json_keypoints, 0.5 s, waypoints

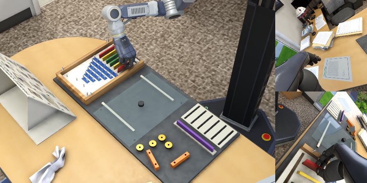R 302 -439 59, 7 -16 -99, 26 96 -14, 1, tips 14 38 124, 23 54 125, 6 55 125, -11 43 56, -22 42 51. L 371 334 413, 0 0 -100, -100 0 0, 96, tips 15 12 123, 21 -106 124, 4 -106 125, -13 -107 122, -28 -104 102. Base. Camera 1179 297 1189, -52 -40 -76, -58 82 -4
{"right": {"points": [293.9, -420.4, 177.3, 299.2, -449.6, 60.5, 304.7, -429.3, 57.7], "thumb": [14.4, 38.4, 124.3], "index": [23.2, 54.0, 125.3], "middle": [6.4, 55.4, 125.0], "ring": [-10.5, 42.6, 55.8], "little": [-22.0, 41.7, 50.8]}, "left": {"points": [371.0, 334.0, 533.3, 312.6, 333.8, 413.5, 428.6, 333.8, 413.1], "thumb": [15.0, 12.0, 123.1], "index": [21.1, -105.6, 124.2], "middle": [4.0, -106.2, 125.3], "ring": [-12.5, -106.9, 121.5], "little": [-28.1, -104.4, 102.2]}, "base": [0.0, 0.0, 0.000]}

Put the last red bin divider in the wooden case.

{"right": {"points": [294.4, -443.3, 174.2, 297.4, -454.5, 54.3, 302.3, -435.1, 54.3], "thumb": [16.6, 52.0, 119.5], "index": [22.0, 47.0, 122.5], "middle": [6.0, 49.8, 122.1], "ring": [-10.3, 42.5, 55.8], "little": [-21.4, 41.2, 51.2]}, "left": {"points": [371.2, 333.8, 533.4, 312.7, 333.4, 413.6, 428.7, 333.5, 413.2]}, "base": [-0.2, 0.0, 0.000]}
